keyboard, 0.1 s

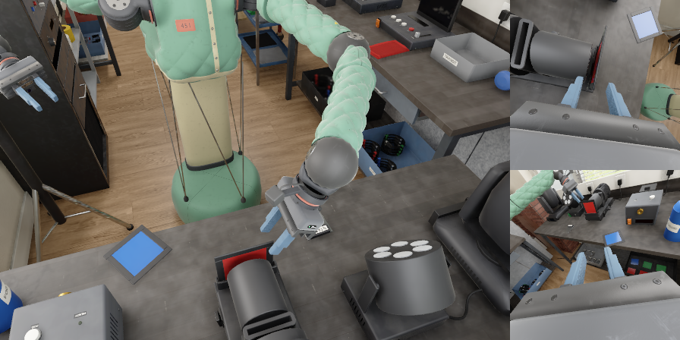R -536 501 734, 74 38 -56, -63 10 -77, 34. L 24 599 389, -48 87 -15, -30 0 95, 44. Camera 788, -1 72 70, 100 2 0

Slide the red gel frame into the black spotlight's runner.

L> a2 r15 w7
